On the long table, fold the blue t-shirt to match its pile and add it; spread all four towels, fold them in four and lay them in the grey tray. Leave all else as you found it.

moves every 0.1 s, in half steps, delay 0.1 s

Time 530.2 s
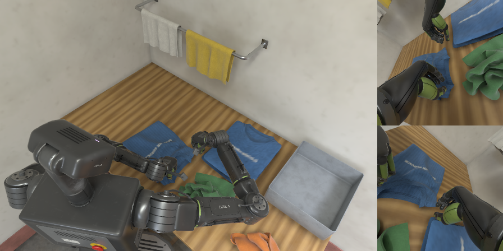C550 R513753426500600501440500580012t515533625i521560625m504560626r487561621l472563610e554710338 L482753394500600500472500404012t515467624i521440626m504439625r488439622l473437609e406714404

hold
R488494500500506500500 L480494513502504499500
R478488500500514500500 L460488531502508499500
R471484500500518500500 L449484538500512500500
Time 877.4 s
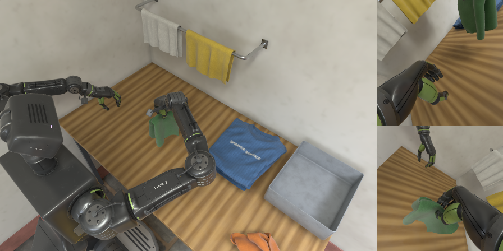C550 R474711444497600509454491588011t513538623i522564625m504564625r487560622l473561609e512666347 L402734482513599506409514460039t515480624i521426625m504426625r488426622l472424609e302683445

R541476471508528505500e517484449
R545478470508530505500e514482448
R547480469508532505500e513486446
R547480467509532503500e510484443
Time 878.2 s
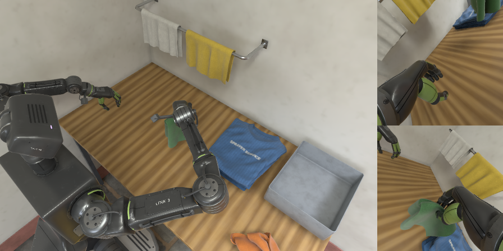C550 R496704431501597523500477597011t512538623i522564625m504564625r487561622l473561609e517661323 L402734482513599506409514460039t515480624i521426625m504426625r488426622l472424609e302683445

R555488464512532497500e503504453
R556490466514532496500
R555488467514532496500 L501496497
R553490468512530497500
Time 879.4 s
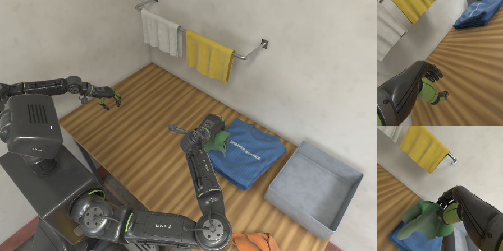C550 R528700414527589537549455574011t512538623i522563625m504564625r487561622l473561609e517668302 L402734482513599506409514460039t515480624i521426625m504426625r488426622l472424609e302683446

R533498481508518497500
R532498484506516498500
R520498490504510499500
hold
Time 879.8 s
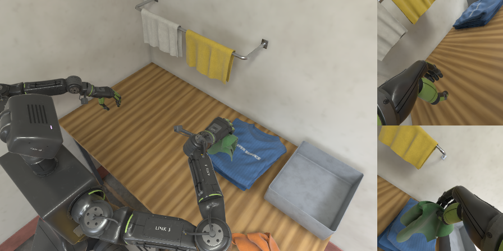C550 R536700411533587537557450566011t511538623i522563625m505564625r487561622l473561609e517670300 L402734482513599506409514460039t515480624i521426625m504426625r488426622l472424609e302683446

hold
hold
hold
hold
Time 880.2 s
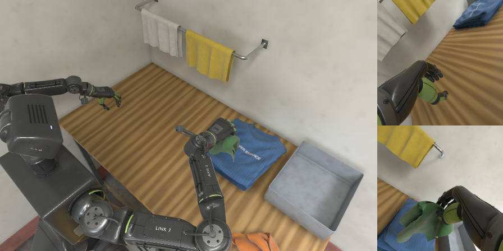C550 R536700411533587538557450565011t511538623i522563625m505564625r487561622l473561609e517670300 L402734482513599506409514460039t515480624i521426625m504426625r488426622l472424609e302683446

hold
hold
B501498500
B503492500
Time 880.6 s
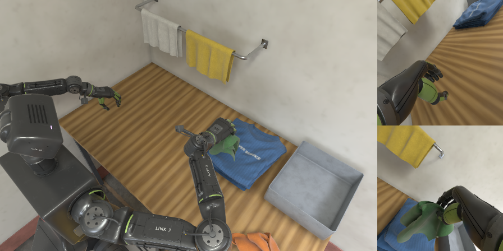C550 R536700411533587538557450565011t511538623i522563625m505564625r487561622l473561609e517670300 L402734482513599506409514460039t515480624i521426625m504426625r488426622l472424609e303683446

B506481500
B509470500
B513460499
B516452499
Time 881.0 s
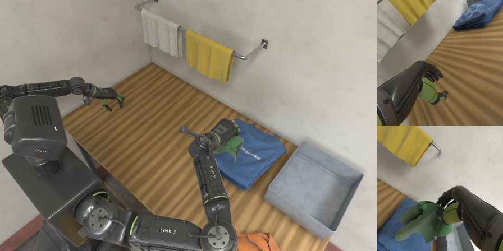C550 R547699406533587537557450565011t511538623i522563625m505564625r487561622l473561609e529670295 L413734477513599506409515461039t515480624i521426625m504426625r488426622l472424609e314684441

B518445499
B519441500
B520439500
B520439499
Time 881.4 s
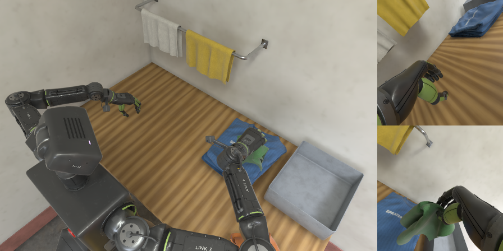C550 R569700397533587537558450565011t511538623i522563625m505564625r487561622l473561609e553670285 L435734468513599506409514461039t515480624i521426625m504426625r488426622l472424609e338684431

B520440499
B518444499
B516450500
B513458500
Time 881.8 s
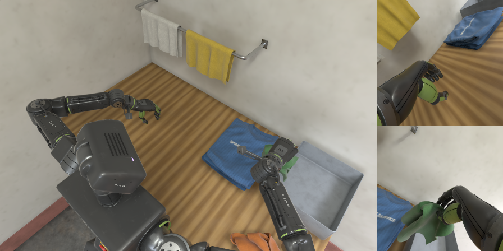C550 R596700384533587538558450565011t511538623i522563625m505564625r487561622l473561609e576670274 L463734456513599506409514461039t515480624i521426625m504426625r488426622l472424609e362683420

B511468500
B507479499
B503490499
hold
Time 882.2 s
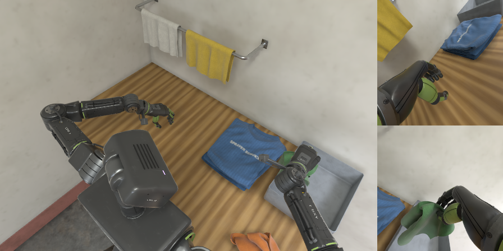C550 R606700380533587538558450565011t511538623i522563625m505564625r487561622l473561609e586670270 L473734452513599506409514461039t515480624i521426625m504426625r488426622l472424609e372683416

hold
hold
hold
hold
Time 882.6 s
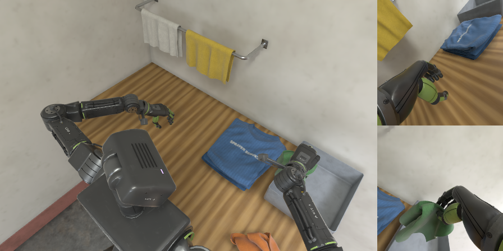C550 R605699380533587537558450565011t511538623i522563625m505564625r487561622l473561609e586670270 L472734453513599505409514461039t515480624i521426625m504426625r488426622l472424609e372683416

hold
hold
hold
hold
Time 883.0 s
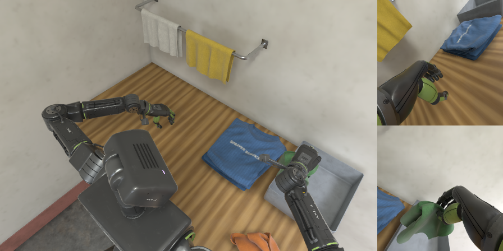C550 R605700380533587537558450565011t511538623i522563625m505564625r487561622l473561609e586670270 L472734452513599506409514461039t515480624i521426625m504426625r488426622l472424609e372683416

hold
hold
hold
hold
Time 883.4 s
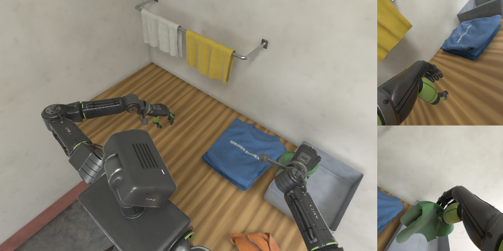C550 R605700380533587537558450565011t511538623i522563625m505564625r487561622l473561609e586670270 L472734452513599506409514461039t515480624i521426625m504426625r488426622l472424609e372683416

hold
hold
hold
hold
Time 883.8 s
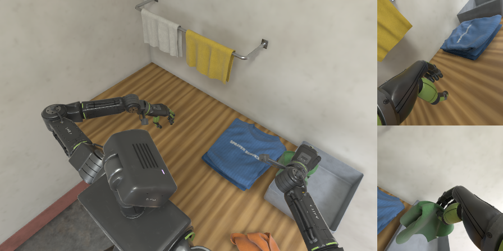C550 R605700380533587537558450565011t511538623i522563625m505564625r487561622l473561609e586670270 L472734452513599506409514461039t515480624i521426625m504426625r488426622l472424609e372683416

hold
hold
hold
hold
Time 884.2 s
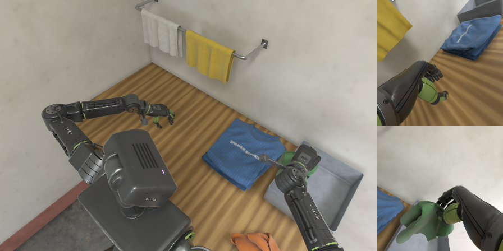C550 R605700380533587537558450565011t511538623i522563625m505564625r487561622l473561609e586670270 L472734452513599506409514461039t515480624i521426625m504426625r488426622l472424609e372683416

hold
hold
hold
hold
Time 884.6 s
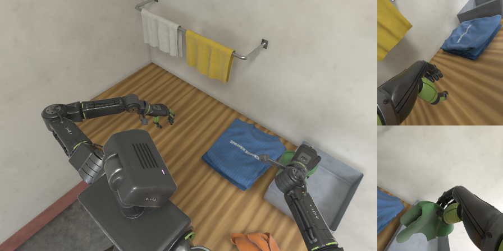C550 R605700380533587537558450565011t511538623i522563625m505564625r487561622l473561609e586670270 L472734452513599506409514461039t515480624i521426625m504426625r488426622l472424609e372683416

R521498503
R542500509502500499500
R554502513503500498500
R558504515
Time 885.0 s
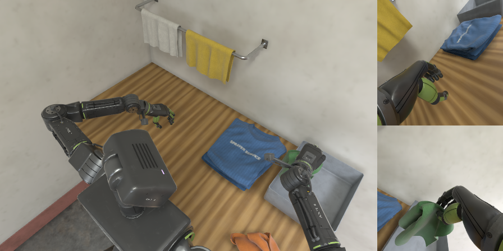C550 R613700382534586538557449564011t511538623i522563625m505564625r487561622l473561609e586671271 L472734452513599506409514461039t515480624i521426625m504426625r488426622l472424609e372683416

R560508516503500498500
R566510517
R568516520505500497500e504502524
R569520522e505504533
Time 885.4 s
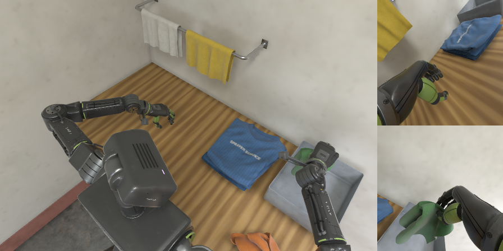C550 R627703387535585540556447564011t512538623i522563625m505564625r487561622l473561609e587672276 L472734452513599506409514461039t515480624i521426625m504426625r488426622l472424609e372683416

R566524524504500495500
R562528526504500495500
R556534528
R548538526503500498500
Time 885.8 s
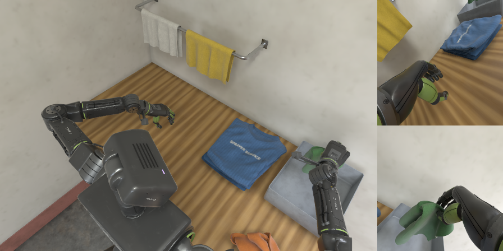C550 R642711393536583542555445563011t512538623i522563625m505564625r487561622l473561609e588675284 L472734452513599506409514461039t515480624i521426625m504426625r488426622l472424609e372683416

R541544523
R535550520503502498500
R529552519
R524548515
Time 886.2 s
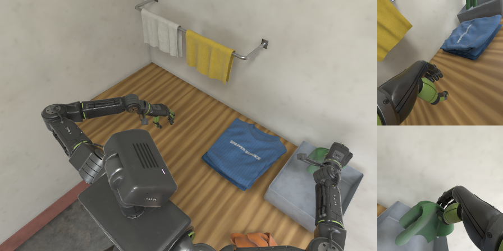C550 R650722398537582543554443562011t512538623i522563625m505564625r487561622l473561609e588682293 L472734452513599506409514461039t515480624i521426625m504426625r488426622l472424609e372683416

R520544513
R515540512502500499500
R507524507
hold
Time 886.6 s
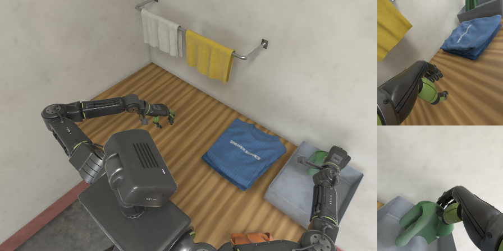C550 R653730400537582543554443562011t512538623i522563625m505564625r487561622l473561609e587688299 L472734452513599506409514461039t515480624i521426625m504426625r488426622l472424609e372683416

hold
hold
hold
R501508497
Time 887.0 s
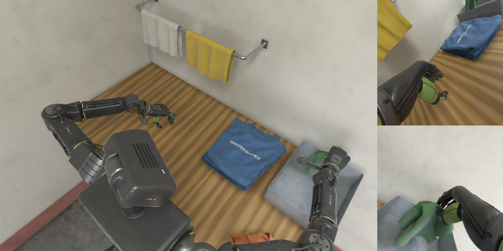C550 R653729400538582543554443562011t512538623i522563625m505564625r487561622l473561609e587688299 L472734452513599506409514461039t515480624i521426625m504426625r488426622l472424609e372683416

R499518496
R498522497
R497520495
R497520495503502501500
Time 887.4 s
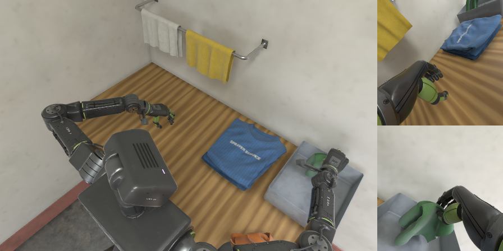C550 R652734400538582543554443562010t512538623i522563625m505564625r487561622l473561609e586692299 L472734452513599506409514461039t515480624i521426625m504426625r488426622l472424609e372683416

R497520492
R493516490500500500500
R488512486e501502487
R481512479498500501500e504500481
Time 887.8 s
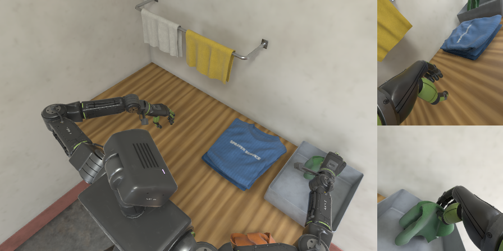C550 R651739398538582543554443562010t512538623i522563625m505564625r487561622l473561609e586695297 L472734452513599506409514461039t515480624i521426625m504426625r488426622l472424609e372683416

R477510472497500502500
R475510469496500505500
R473512470496500505500
R474514471496500505500
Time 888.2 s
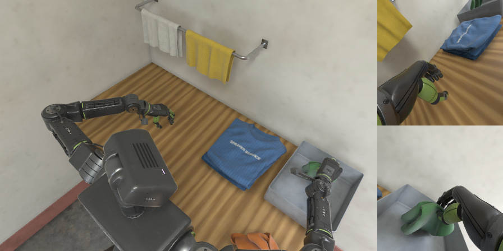C550 R646742392535584540556446563011t512538623i522563625m505564625r487561622l473561609e587695289 L472734452513599506409514461039t515480624i521426625m504426625r488426622l472424609e372683416

R478516474496500505500
R478518474493500504500
R479518475493500504500
R483516478493500507500
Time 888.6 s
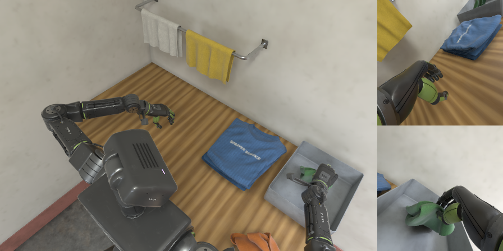C550 R640746386532588536558452566011t512538623i522563625m505564625r487561622l473561609e587695284 L472734452513599506409514461039t515480624i521426625m504426625r488426622l472424609e372683416

R482518480493500507500
R485516484494500506500t505514495
R486516485493500507500
R488514486493500504500
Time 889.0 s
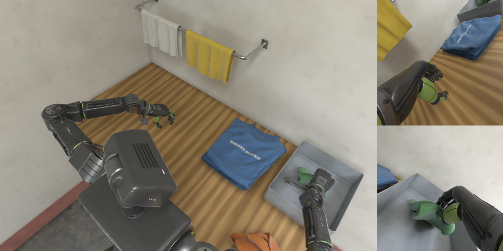C550 R638750383528590532560457568011t512538623i522563625m505564625r487560622l473561609e587693282 L472734452513599506409514461039t515480624i521426625m504426625r488426622l472424609e372683416

R490514488493500504500
R491516489494500506500
R492510491496500505500
R495506492
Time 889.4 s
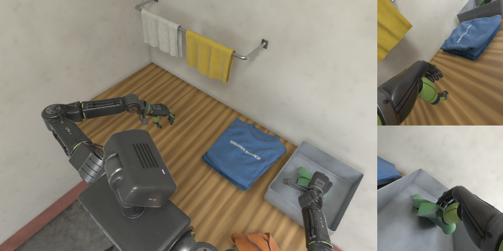C550 R635754381525593528561462569011t512538623i522562625m505564624r487560622l473561609e587693281 L472734452513599506409514461039t515480624i521426625m504426625r488426622l472424609e372683416

R498500497
hold
hold
R497504495498500501500
R493510490495500503500
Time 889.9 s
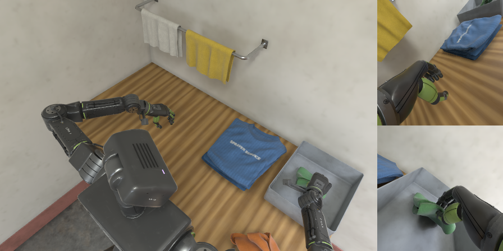C550 R635754381524593528561463569011t512538623i522562625m505564624r487560622l473561609e587693281 L472734452513599506409514461039t515480624i521426625m504426625r488426622l472424609e372683416

R492516488493500504500
R491518489493500504500
R490522488493500507500
R490526488491500508500
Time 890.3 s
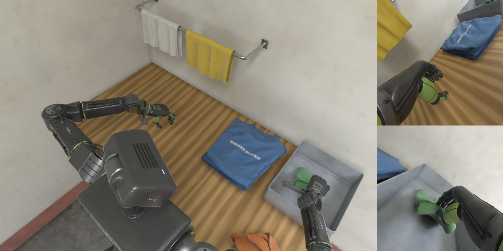C550 R633759378520595523563469571011t512537623i522562624m505564624r487560622l473561609e587692281 L472734452513599506409514461039t515480624i521426625m504426625r488426622l472424609e372683416

R490528488491500508500e503490515
R490528488491500508500e503492515
R492526491490500507500
R493524493492500505500
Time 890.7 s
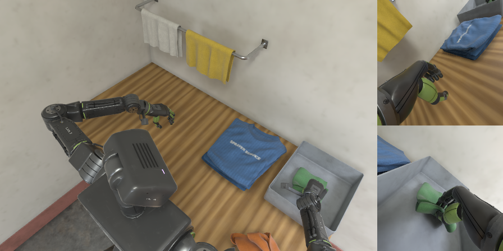C550 R631766376515597517564478573011t512537624i522562624m505563624r487560621l473561609e587691284 L472734452513599506409514461039t515480624i521426625m504426625r488426622l472424609e372683416

R495518492494500506500
R495516492494500506500
R496508498
R497502499
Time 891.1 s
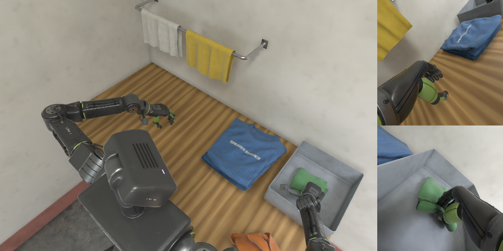C550 R630769375512598513565482574011t512537624i522562624m505563624r487560621l473561609e587691285 L472734452513599506409514461039t515480624i521426625m504426625r488426622l472424609e372683416

hold
hold
R499498498498500501500t504513496i499493499m500497500
R498498497497500502500t503504498i499498500m500499500r500502500l500503500
R498498497495500503500t503495500i499502501m499502501r500506500l500506500
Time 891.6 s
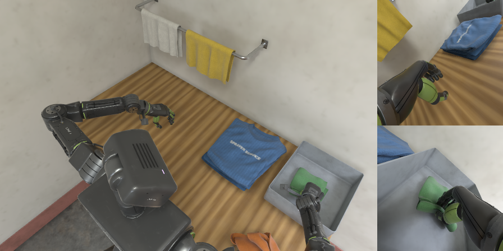C550 R630769374511599512565484574011t513536624i521562625m505563625r487560621l473561609e587691286 L472734452513599506409514461039t515480624i521426625m504426625r488426622l472424609e372683416

R498498497494500506500t502491501i500505501m499504501r500508500l500508500
R498496497494500506500t502488501i500508501m499507501r500509500l500508500
R497496495493500507500t502490500i500506500m500505500r500505500
R497496495493500507500t501490499i500507499m500506500r500506500l500507500
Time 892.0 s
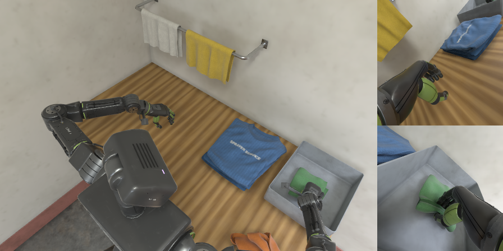C550 R629769374506600508566490575030t515524625i521569626m504569625r487569621l473570609e588688288 L472734452513599506409514461039t515480624i521426625m504426625r488426622l472424609e372683416

R497496495490500507500t500497500i500503500m500503500r500503500l500504500
R497494495490500507500t499496500i500505500m500506500r500506500l500507500
R496494493491500508500t500496500i500505500m500506500r500506500l500506500
R495494492491500508500i500505500m500506500r500506500l500506500
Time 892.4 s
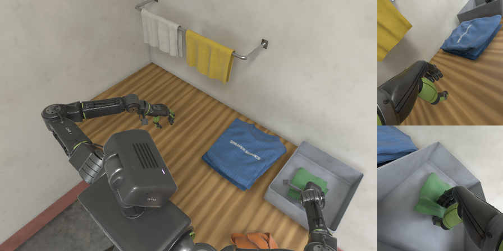C550 R629769372501600501566499575042t515518624i521575626m504575625r487575621l473578609e588686290 L472734452513599506409514461039t515480624i521426625m504426625r488426622l472424609e372683416

R496490493493500507500t500496500i500504500m500504500r500504500l500504500
R494492494494500506500t500496500i500504500m500503500r500504500l500503500e500488507
R495494496493500504500t500497500
R496494498
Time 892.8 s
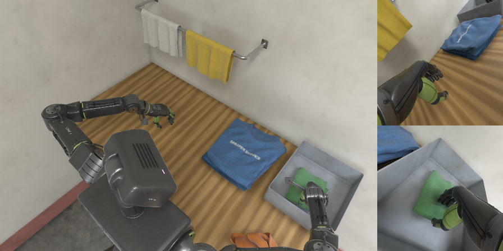C550 R628767371496600495566506575051t515514624i521580625m504580625r487581621l472582609e588684292 L472734452513599506409514461039t515480624i521426625m504426625r488426622l472424609e372684416

hold
hold
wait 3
R501498497
hold
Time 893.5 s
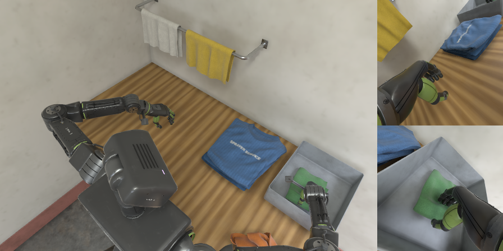C550 R628767371496600495566507575052t515513624i521581625m504580625r487581621l472582609e588684292 L472734452513599506409514461039t515480624i521426625m504426625r488426622l472424609e372684416

R501498497
hold
hold
R498480497502500499500
R499462496503500498500
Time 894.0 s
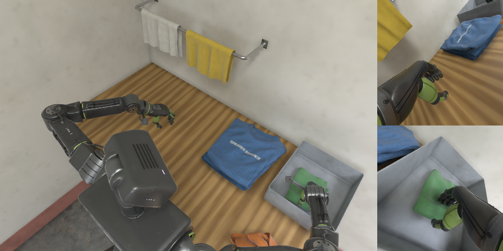C550 R628765371496600496566506575052t515513624i521581625m504580625r487581621l472582609e588683291 L472734453513599506409514461039t515480624i521426625m504426625r488426622l472424609e372684416

R499446496505500497500
R500442493507500496500
R502434489509498492500
R503430483511498491500e498470461
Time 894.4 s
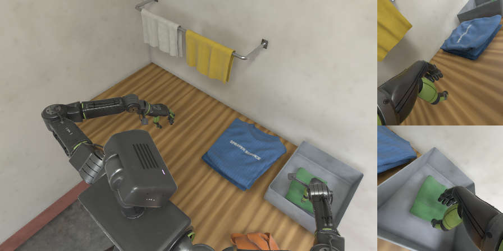C550 R628752370501600501565499576052t515513624i521581625m504580625r487581621l472582609e588679284 L472734452513599506409514461039t515480624i521426625m504426625r488426622l472424609e372684416

R504428473512496490500e494472444
R503434460514494488500
R500450452512492490500
R497466452510492493500
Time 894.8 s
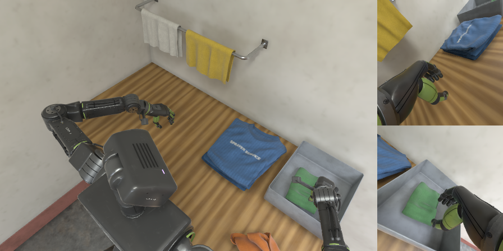C550 R629740363508599510562487577052t515513624i521581625m504580625r487581621l472582609e586675270 L472734452513599506409514461039t515480624i521426625m504426625r488426622l472424609e372683416

R497476454507494496500
R494484458505494497500
R494492473
hold
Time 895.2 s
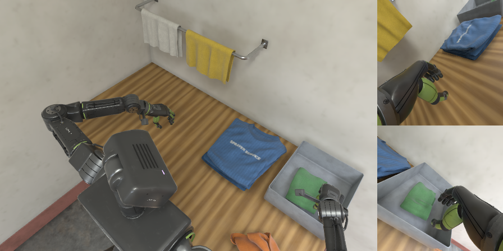C550 R628737355510598514558483579052t515513624i521581625m504580625r487581621l472582609e583676260 L472734452513599506409514461039t515480624i521426625m504426625r488426622l472424609e372683416

hold
hold
hold
R486492485498500501500i500499500r500499500
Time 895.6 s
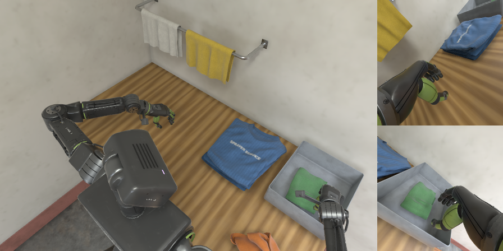C550 R628737355510599514558483579052t515513624i521581625m504580625r487581621l472582609e583676260 L472734452513599506409514461039t515480624i521426625m504426625r488426622l472424609e372684416

R474488474495498503500t500502500l500499500
R466486467493498504500t500501500
R461486463492498505500t500501500r500499500
R457486459490498507500t500505500i500497500m500498500r500499500
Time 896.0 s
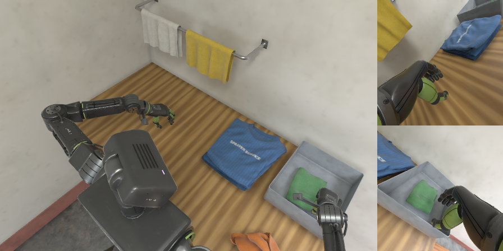C550 R622735349507599510558488581051t515514624i521580625m504580625r487580621l472582609e581676253 L472734452513599506409514461039t515480624i521426625m504426625r488426622l472424609e372683416

R450488456488498508500t500501500i500499500m501500500r500498500l500499500
R443492453488498508500t500505500i500497500m500498500
R440496453487498509500t500501500i500499500m500499500
R440500456487498509500t500499500
